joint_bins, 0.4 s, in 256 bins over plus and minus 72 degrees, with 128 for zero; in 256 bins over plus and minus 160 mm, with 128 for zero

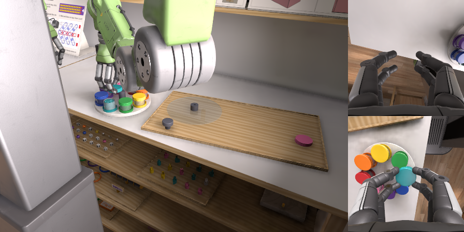R joints -56 6 48 58 119 148 -7, 342 195 903, 0 -1 -100, -100 -5 0, 26, tips 20 -21 145, 18 21 145, -18 20 145, -18 -21 145. L joints 50 -26 85 53 60 -148 113, 328 496 935, 0 0 -100, 23 -97 0, 40, tips 18 28 147, 18 -28 147, -18 -28 146, -18 28 147. Torso joints 722. Base. Camera -256 -385 1277, 74 43 -52, 51 -86 1

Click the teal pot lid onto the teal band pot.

124 138 112 127 139 113 139 21 128 128 128 128 128 128 128 128 128 128 128 128 128 128 128 128 128 128 128 81 128 128 128 128 128 128 128 128 128 128 128 128 128 128 128 128
